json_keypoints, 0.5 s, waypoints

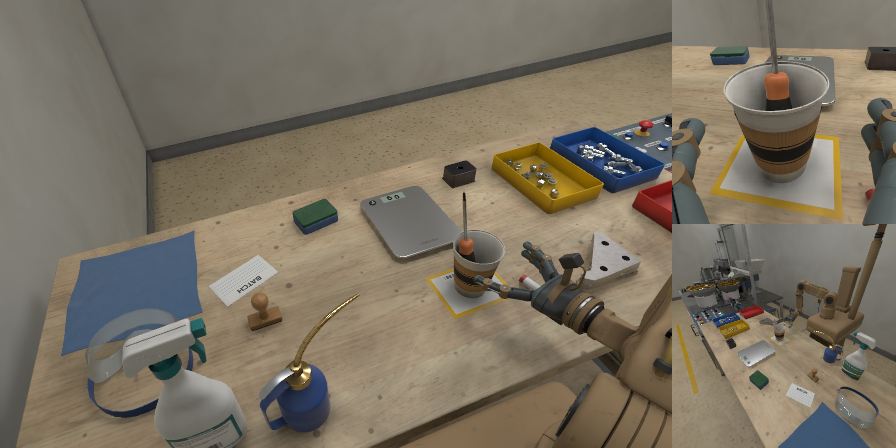R 376 -168 106, 97 21 -12, 21 -98 0, 106, tips 0 -61 122, 10 60 123, -10 60 123. Camera 11 242 642, 72 -22 -66, -34 -94 -7
{"arm": {"points": [259.9, -192.7, 120.0, 363.2, -106.1, 105.9, 389.7, -229.2, 106.2], "thumb": [0.0, -60.7, 122.0], "index": [9.7, 59.9, 122.9], "middle": [-9.7, 59.5, 123.3]}}

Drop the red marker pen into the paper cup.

{"arm": {"points": [259.2, -211.9, 165.1, 349.8, -127.5, 110.1, 376.3, -250.4, 108.8], "thumb": [0.0, -60.6, 122.0], "index": [9.7, 59.8, 123.0]}}
